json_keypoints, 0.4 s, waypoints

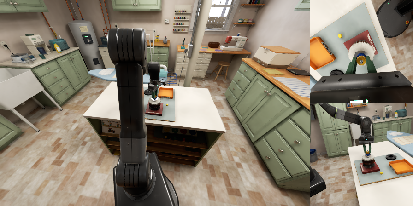R 512 -251 166, 0 0 -100, -63 77 0, 28. Camera -90 -30 669, 70 -26 -67, -35 -94 0
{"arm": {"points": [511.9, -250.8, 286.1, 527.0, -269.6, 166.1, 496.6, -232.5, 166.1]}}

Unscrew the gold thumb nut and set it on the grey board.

{"arm": {"points": [512.0, -250.6, 285.9, 522.1, -250.6, 165.9, 502.1, -250.9, 165.9]}}
